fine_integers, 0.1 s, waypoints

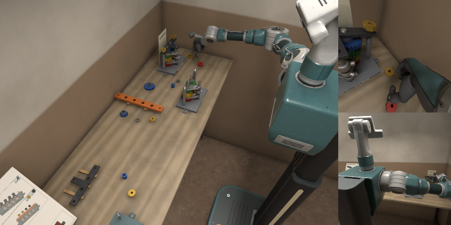R 573 -572 50, 19 11 -98, 51 -86 0, 26, tips 16 18 106, 16 75 107, 6 44 75, -10 40 66, -22 39 60. Base. Camera 205 663 924, 27 -62 -74, -92 -40 0
57344,-57153,4989,-29618,-8051,-3288,2616,1598,1824,10626,1627,7502,10741,614,4377,7481,-987,4009,6647,-2160,3916,6005,0,0,0

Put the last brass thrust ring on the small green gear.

59289,-58530,3698,-29617,-8052,-3288,2659,1589,1821,10618,1645,7528,10713,615,4379,7492,-1009,3972,6596,-2142,3918,6015,-15,8,-1
